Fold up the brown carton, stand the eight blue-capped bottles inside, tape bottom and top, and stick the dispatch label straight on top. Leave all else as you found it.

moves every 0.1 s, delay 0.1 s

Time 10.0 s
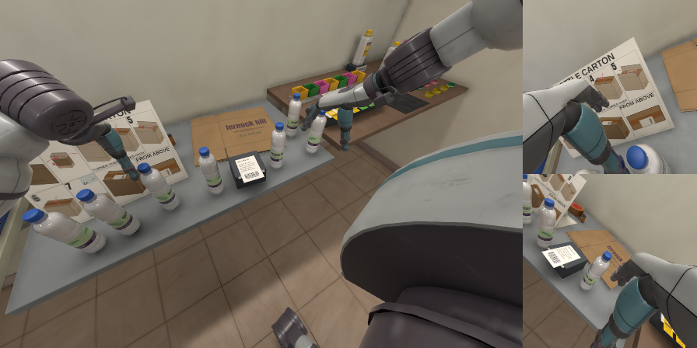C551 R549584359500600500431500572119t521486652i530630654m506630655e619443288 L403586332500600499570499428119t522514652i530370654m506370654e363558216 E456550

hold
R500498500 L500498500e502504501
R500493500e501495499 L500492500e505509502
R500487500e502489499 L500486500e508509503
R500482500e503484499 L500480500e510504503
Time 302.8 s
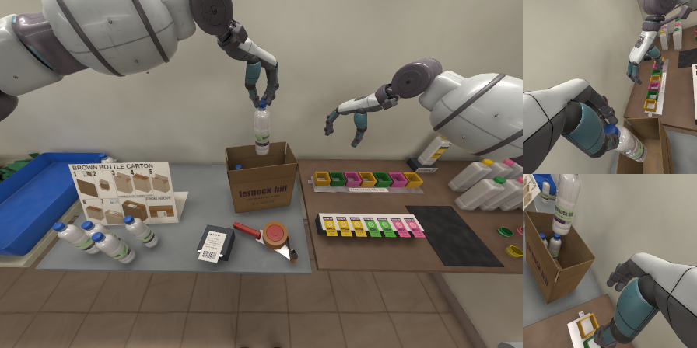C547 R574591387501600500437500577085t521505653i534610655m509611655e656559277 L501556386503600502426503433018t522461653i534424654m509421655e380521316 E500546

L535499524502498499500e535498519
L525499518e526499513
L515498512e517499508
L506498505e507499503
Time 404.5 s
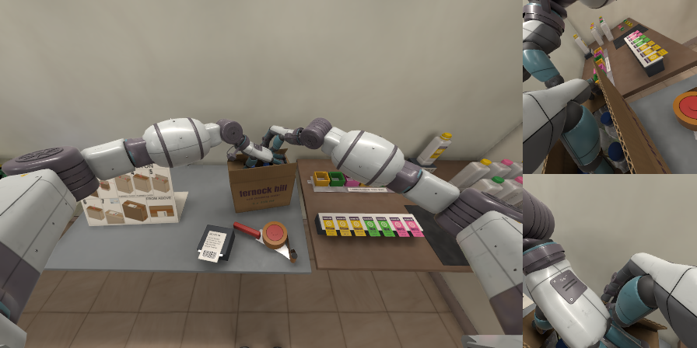C547 R504619401449586503469478593000t521548652i533567654m509569655e627590300 L499638383501600502401502483119t521545630i530341631m504340631e382570315 E500546

R499506492 Lm501504503
hold
L498503502498499500500t499500500m501504504
L497502501500499501500m502504504
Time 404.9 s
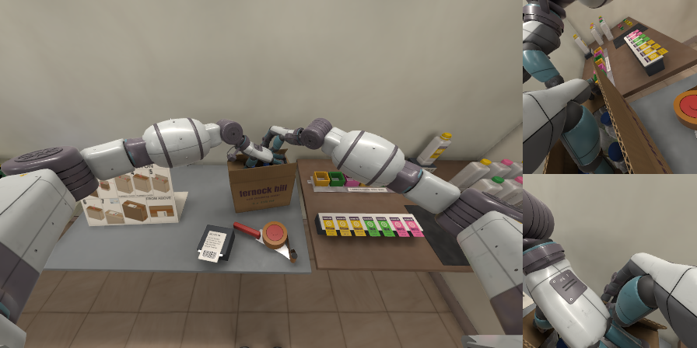C547 R504619401449586502469479593000t521548652i534568654m509570655e627589300 L499638383501600503401502483119t521545630i530341631m504340631e382570315 E500546

L497500500503500501500
L495498499507500502500
L492493497511499502500
L486487494512500502500
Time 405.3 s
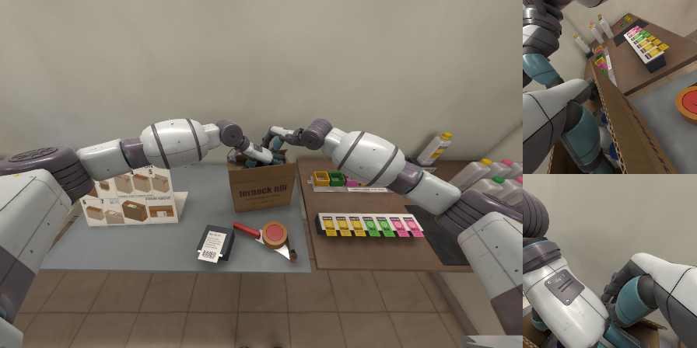C547 R503620400449586503469478592001t521547652i533567654m509570655e627590299 L498638383499599510402501483119t521544630i530341631m506340633e380569314 E500546

L478483490510500502500t501500500
L470477488506500503500m500502500
R499504495498499500500 L464472487501499504500m500498498e473478482
L464469486498499504500m500497497e475475482
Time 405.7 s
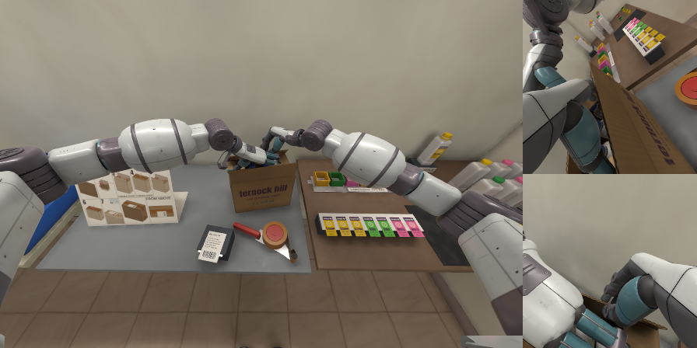C547 R504620400449586504469477592001t521547652i533567654m509570654e627590298 L489631380495597525402500482119t521545630i530341631m506344635e370565307 E500546

L466466484498499504500m500497498e477477482
L472467479497499504500e479479483
L477470474497499504500
L486479466497499504500
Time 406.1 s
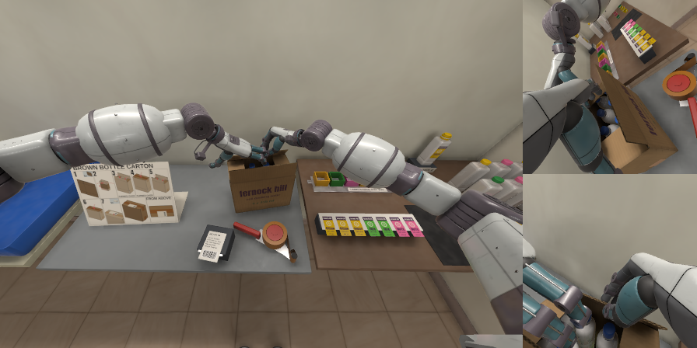C547 R504620400449586504469477592001t521547652i533567654m509570654e627590298 L475617374489597522402494481119t521545630i530341631m506341632e360555299 E500546

L493491458497499503500
Rm500489496 L497503460497500502500
L497512469498500502500
L495519485
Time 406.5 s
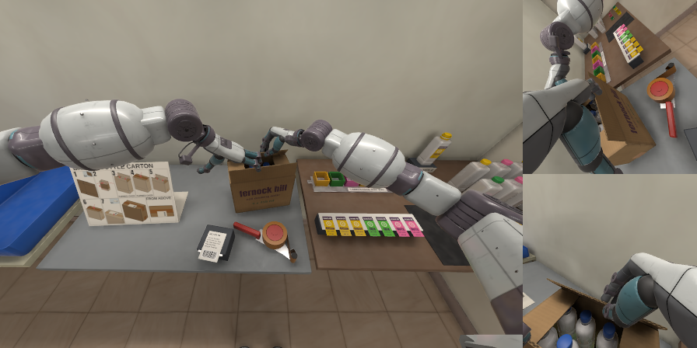C547 R504620400449586504469477592001t521547652i533567654m509570655e627590299 L470613359485597520403489480119t521545630i530341631m506340632e353552293 E500546

L494520500e498504497
L494515512
L495506519
L496503521
